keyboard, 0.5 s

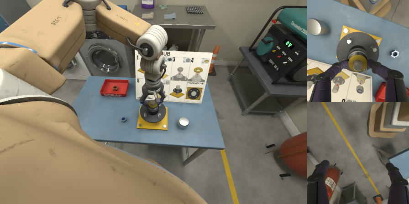R 518 293 -95, 0 100 0, -81 0 58, 126, tips 0 -74 146, 0 74 147. L -3 484 340, 0 100 0, -96 0 -28, 39, tips 0 28 146, 0 -28 147. Base. Head 36 54. Camera 628, 0 81 59, 100 0 0

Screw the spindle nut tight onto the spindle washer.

L> d1 r3 z16 thumb 0 8 0 index 0 -8 0
